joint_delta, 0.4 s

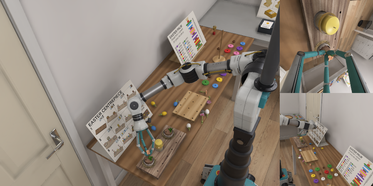R joints 70 -6 -99 45 -60 73 75, 426 280 80, -49 39 -78, -66 41 62, 5, tips 0 -11 198, 7 5 199, -6 4 199. Torso joints 401. Base. Camera -103 916 1388, 45 -55 -70, -83 -55 -10

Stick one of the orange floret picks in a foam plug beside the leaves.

R500500500500500500500507t500496500i503502500m497502500 B500500500
